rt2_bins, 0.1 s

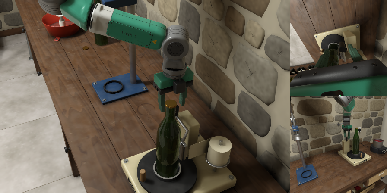R 408 -258 261, 0 0 -100, 83 56 0, 60. Base. Camera 452 -1027 935, -13 76 -64, 99 16 0

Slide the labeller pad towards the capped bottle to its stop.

0 124 136 145 128 128 128 116 128 128 128
